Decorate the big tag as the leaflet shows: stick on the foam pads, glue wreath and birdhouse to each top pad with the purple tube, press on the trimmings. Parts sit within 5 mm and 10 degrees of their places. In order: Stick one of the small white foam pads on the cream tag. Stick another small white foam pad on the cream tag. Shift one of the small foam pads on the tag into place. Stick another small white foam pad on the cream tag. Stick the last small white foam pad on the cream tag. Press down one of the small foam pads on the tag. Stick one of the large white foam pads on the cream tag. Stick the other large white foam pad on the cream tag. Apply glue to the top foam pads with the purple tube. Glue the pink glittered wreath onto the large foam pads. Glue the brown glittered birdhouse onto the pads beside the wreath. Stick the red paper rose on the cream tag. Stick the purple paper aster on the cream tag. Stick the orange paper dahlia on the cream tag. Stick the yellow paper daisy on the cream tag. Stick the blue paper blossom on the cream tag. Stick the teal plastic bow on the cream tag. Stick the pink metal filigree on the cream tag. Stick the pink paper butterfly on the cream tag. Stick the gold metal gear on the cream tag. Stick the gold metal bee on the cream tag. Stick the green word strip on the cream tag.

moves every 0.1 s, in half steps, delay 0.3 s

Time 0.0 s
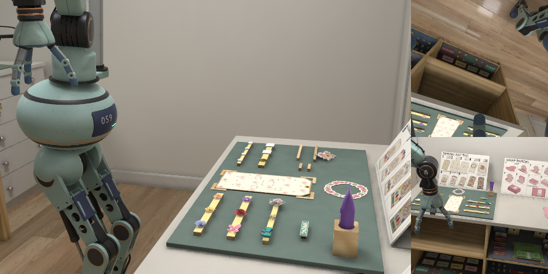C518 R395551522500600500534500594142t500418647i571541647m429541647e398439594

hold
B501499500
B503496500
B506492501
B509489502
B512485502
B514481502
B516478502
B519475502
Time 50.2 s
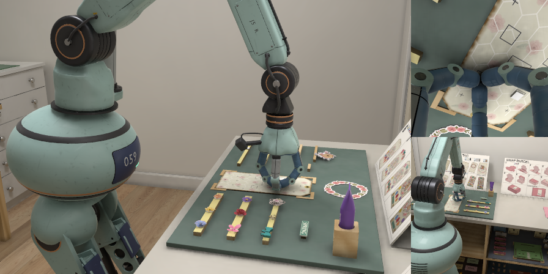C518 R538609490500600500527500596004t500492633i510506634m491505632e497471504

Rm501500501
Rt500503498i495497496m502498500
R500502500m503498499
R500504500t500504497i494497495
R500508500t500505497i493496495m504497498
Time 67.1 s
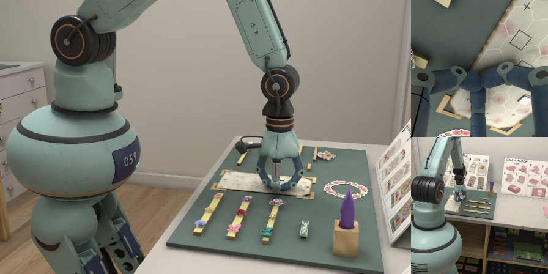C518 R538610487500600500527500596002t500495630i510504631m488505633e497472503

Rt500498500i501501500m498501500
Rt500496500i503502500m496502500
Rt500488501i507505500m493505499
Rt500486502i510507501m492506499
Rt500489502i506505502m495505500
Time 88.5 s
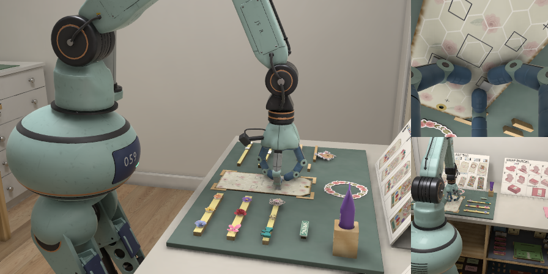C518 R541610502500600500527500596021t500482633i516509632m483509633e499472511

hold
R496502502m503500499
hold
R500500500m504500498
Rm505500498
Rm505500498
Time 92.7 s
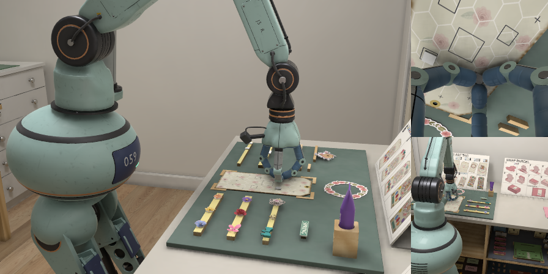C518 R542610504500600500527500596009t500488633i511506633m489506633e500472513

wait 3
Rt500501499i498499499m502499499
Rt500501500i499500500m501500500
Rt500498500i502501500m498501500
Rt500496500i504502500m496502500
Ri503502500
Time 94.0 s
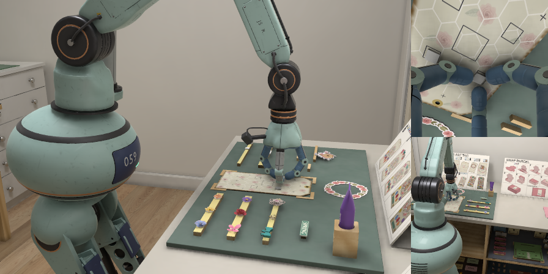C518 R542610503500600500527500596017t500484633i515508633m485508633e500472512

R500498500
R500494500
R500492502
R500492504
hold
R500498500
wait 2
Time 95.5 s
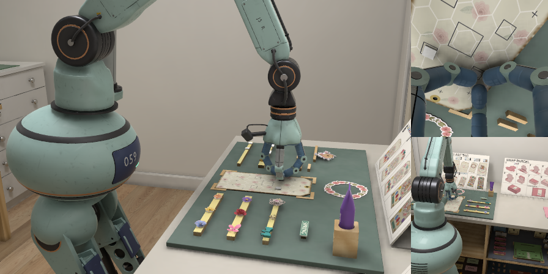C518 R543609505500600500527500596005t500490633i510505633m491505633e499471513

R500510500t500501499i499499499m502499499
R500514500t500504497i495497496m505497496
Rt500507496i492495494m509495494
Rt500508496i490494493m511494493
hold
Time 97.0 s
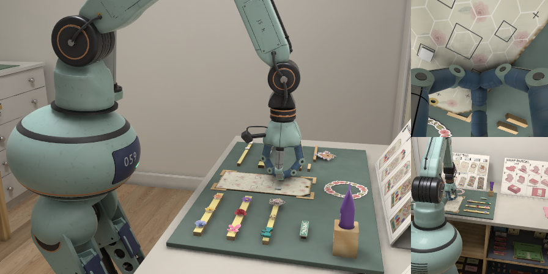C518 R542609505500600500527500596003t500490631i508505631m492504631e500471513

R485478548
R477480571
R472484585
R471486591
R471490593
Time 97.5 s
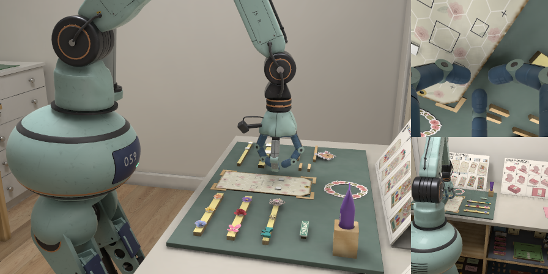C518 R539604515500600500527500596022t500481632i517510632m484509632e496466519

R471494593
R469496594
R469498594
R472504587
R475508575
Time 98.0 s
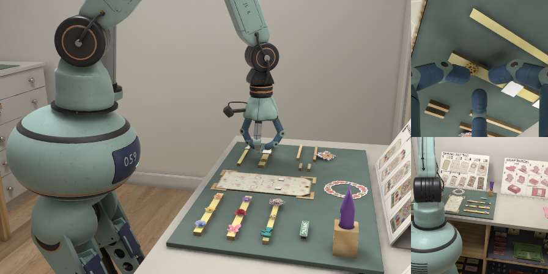C518 R531602540500600499527501596022t500481632i517510632m484509632e493461534

R483512552
R491512529
R495508513
hold
hold
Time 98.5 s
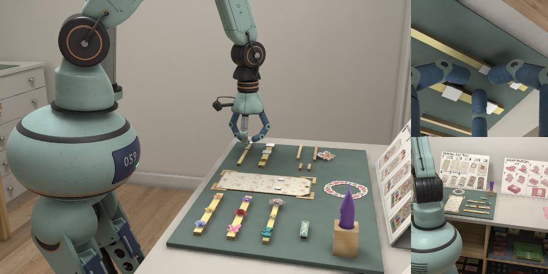C518 R526604557500600499527501596022t500481632i517510632m484509632e492462544

hold
R502506500
R502512500
R500516500
R500516500
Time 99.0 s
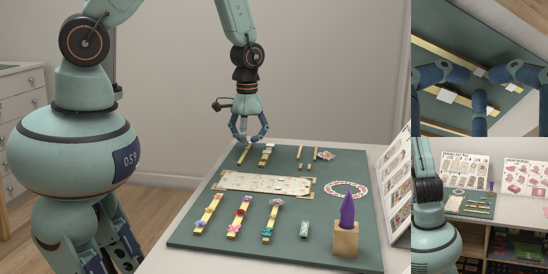C518 R526605558500600500527500596022t500481632i517510632m484509632e492463544

R500514500
R500510500
R500506500
hold
R500502500
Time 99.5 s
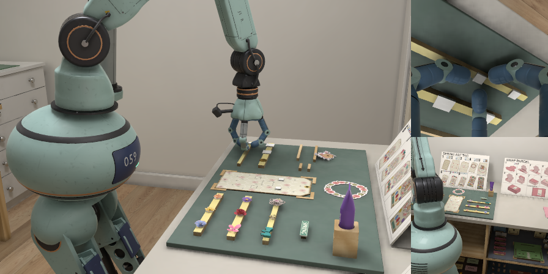C518 R526608558500600500527500596022t500481632i517510632m484509632e495466545

hold
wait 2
Rt500505500i496498500m504498500
hold
Rt500505500i496498500m504498500
Rt500504500i496497500m504498500
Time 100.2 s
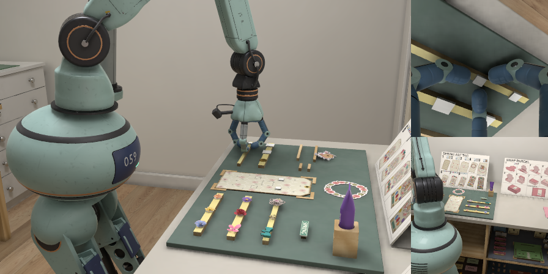C518 R526609558500600500527500596022t500481632i517510633m484509632e495466545

Rt500504500i496497500m504498500
Rt500504500i496497500m499500500
Rt500504500i499500500m499500500
Rt500500499i497499498m503499498
Rt500501499i496498497m504498498
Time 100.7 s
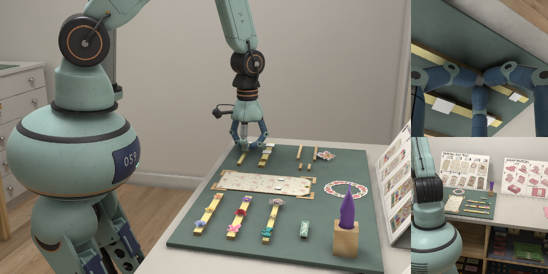C518 R526609558500600500527500596009t500489633i511506633m488507633e495466545

hold
hold
Rt500501499
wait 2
R500498500
R500494498
R501488492
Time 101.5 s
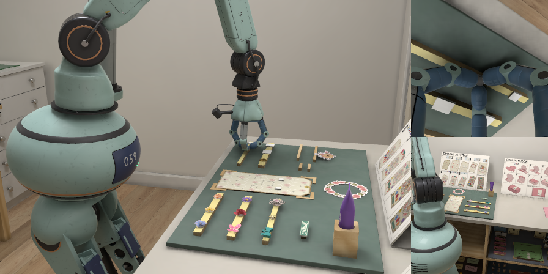C518 R526609558500600500527500596009t500489632i511506633m488507633e495466545

R500482482
R502480458
R503482433
R504488417
R505492411
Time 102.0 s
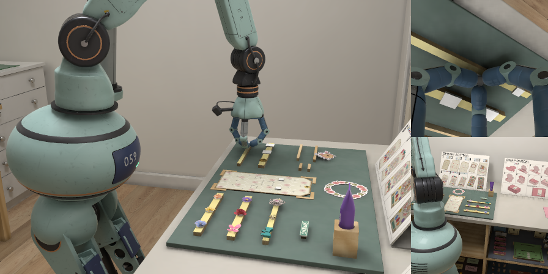C518 R526605551500600500527500596009t500489632i511506633m488506633e493463542

R507496407
R505500405
R505506407
R507508407
R504512415
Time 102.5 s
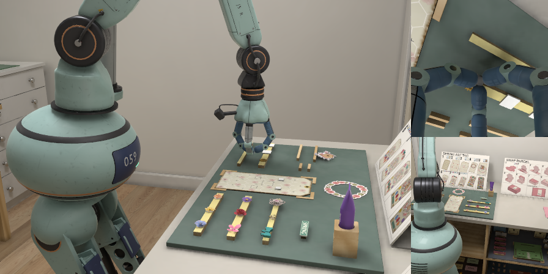C518 R527603529500600500527500596009t500489632i511506633m488506633e492461527

R503514429
R503516453
R502516476
hold
R500502498
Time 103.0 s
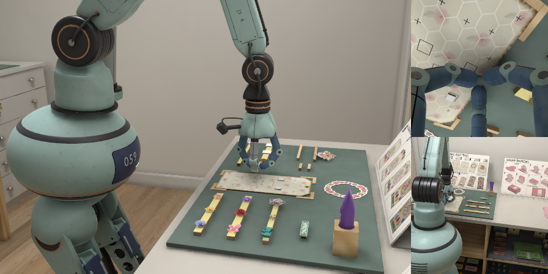C518 R528607508500600500527500596009t500489632i511506633m488506633e494464515

Ri497497497m504499498
hold
hold
R500506502
R500510502
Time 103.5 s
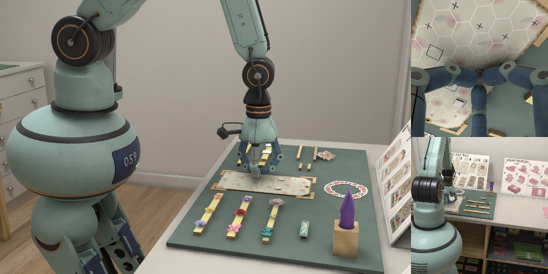C518 R528608507500600500527500596009t500489632i512506633m488506633e495465514

R500512500
R500510500
R500506500
R500502500
hold
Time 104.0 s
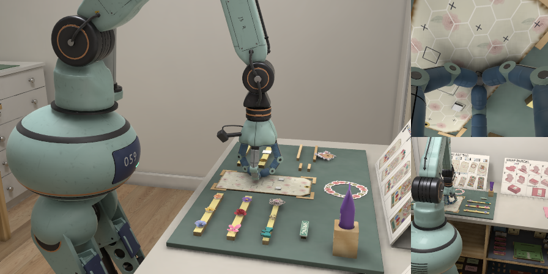C518 R528610507500600500527500596009t500489632i512505633m488506633e496467514

hold
Rt500501500i498499499m502500499
Rt500500501i499500500m501500500
R500498500t500498500i502501500m498501500
R500496500t500496500i503502500m497502500
R500492500t500496500
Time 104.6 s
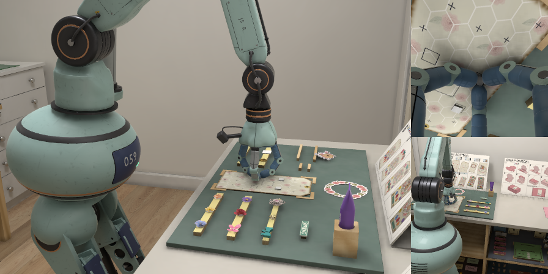C518 R528610507500600500527500596009t500489633i512506633m488507633e496467514

R500490500t500497500m499501500
hold
hold
hold
R501500506t500505500i495498499m505498500
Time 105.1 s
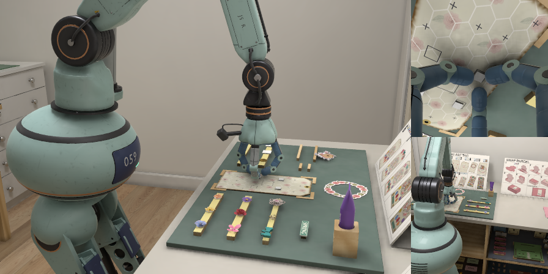C518 R528609507500600500527500596017t500484633i515507633m485508633e495466514

R503502510
R503502508t500505500i495498500m505497500
Rt500505500i496498500m505497500
R500504500t500504500i496498500m505497500
R500508500t500505500i495497500m505497500
R500512500t500502500i497499500m502499499
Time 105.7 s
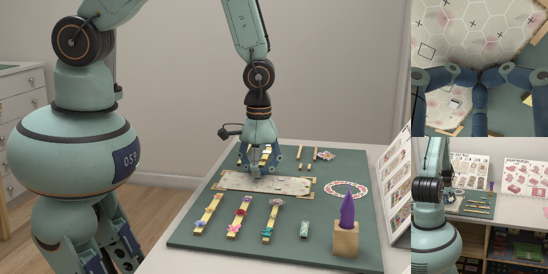C518 R529609509500600500527500596005t500490633i509505633m491505633e496466515

R500512500t500503498i496498497m504497497
R500514500t500506496i493496494m508495494
Rt500507495i490494492m510494492
Ri490495493m510494493
Rt500506497
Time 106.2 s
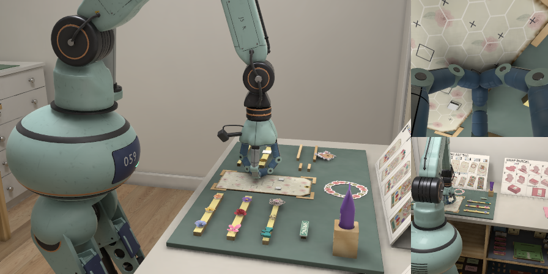C518 R529610509500600500527500596000t500493632i508504632m494504632e496467515

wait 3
R498502498t500504498i492497495m508495495
R498496498t500497500i499501498m501499498
R498494500t500489501i507505500m492504500
R500490502t500487502i509507501m489506501
R501484512
R501480528t500496500
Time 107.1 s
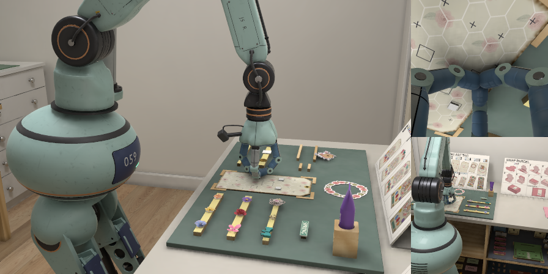C518 R529609509500600500527500596008t500487632i510506631m491505631e496466515

R500478558i502501500
R500480582
R500484597
R500486602
R501490608
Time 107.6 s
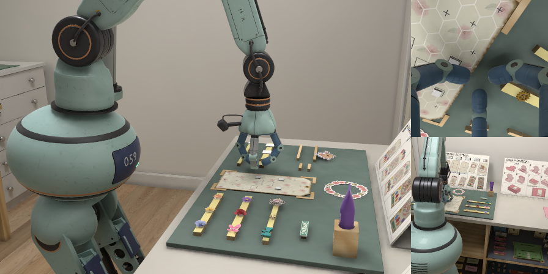C518 R529604521500600499527501596023t500480632i516510632m483510633e493462522

R501494606
R501496606
R501498606
R500504599
R501508588
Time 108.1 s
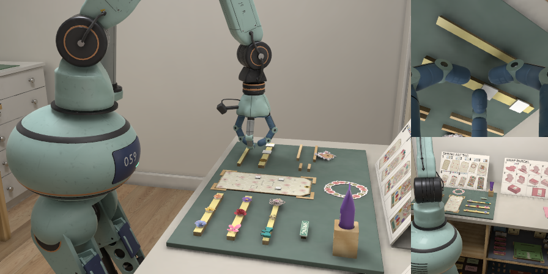C518 R529602549500600499527501596023t500480632i517510632m483510633e492461539

R500512562
R499512534
R499508514
hold
hold
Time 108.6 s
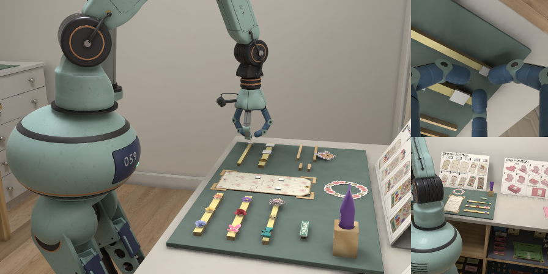C518 R529604570500600499527501596023t500480632i517510632m483510633e492465551

hold
R500504500
R502510500
R502516500
R500518498
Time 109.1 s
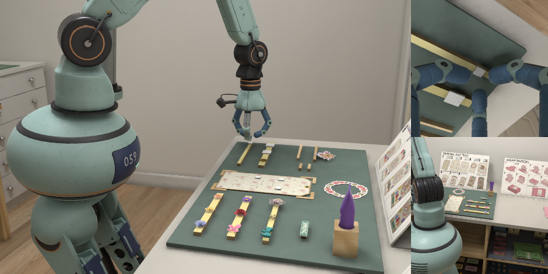C518 R529605570500600500527500596023t500480632i517510632m483510633e493465551

R500514498
R500510500
R500506502
R500504500
R500502500
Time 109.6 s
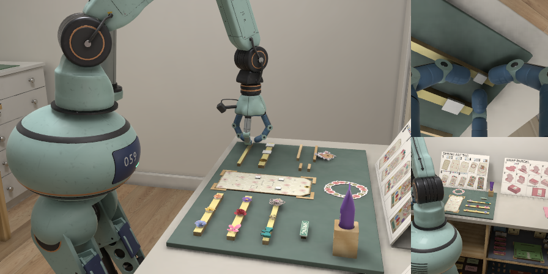C518 R530608570500600500527500596023t500480632i517510632m483510633e495468552

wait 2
Rt500505500i496497500m505497499
hold
Rt500505500i496498500m505497500
Rt500504500i496498500m504498500
Rt500504500i496498500m504498500
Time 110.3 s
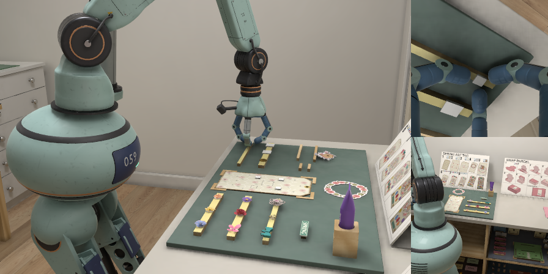C518 R530609570500600500527500596018t500483632i515509633m485509633e495468552

Rt500504500i496497500m499500500
Rt500504501i500500499m499500500
Rt500499500i499499499m502499499
Rt500501498i496498497m505498497
hold
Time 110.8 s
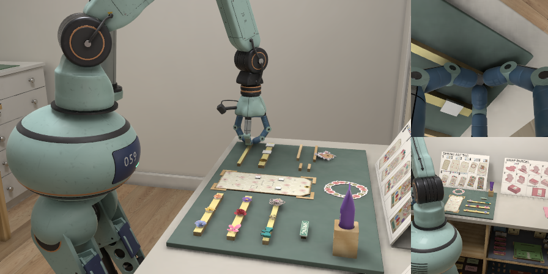C518 R530609570500600500527500596009t500489633i511506633m488507633e495468552

Rt500501499i496498498m504498498
hold
hold
R500498500
R500496498
R499488490
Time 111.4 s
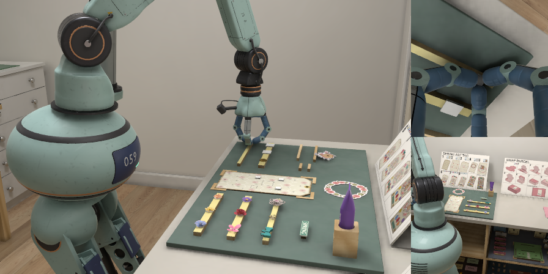C518 R530609570500600500527500596009t500489632i512506633m488506633e495468552

R498482478
R497482452
R497486428
R495488412
R494490404
